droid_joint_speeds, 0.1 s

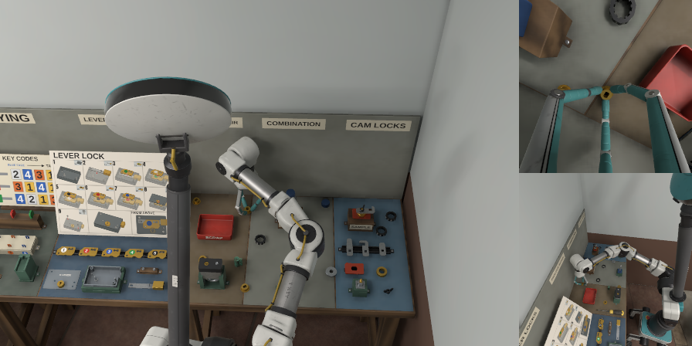R joints 126 13 -92 72 103 -96 -43, 768 -5 12, 0 0 -100, -21 98 0, 18, tips 0 -13 199, 14 8 199, -14 8 199. Torso joints 106. Base. Camera -489 -403 1668, 64 18 -74, 23 -97 -3

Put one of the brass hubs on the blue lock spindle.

[0.13, 0.00, -0.03, -0.02, 0.11, -0.04, -0.02, 0.98, 0.000, 0.000, 0.000, 0.000, 0.000, 0.000, 0.000, 0.000, 0.000, -0.004, 0.000, 0.000, 0.00]
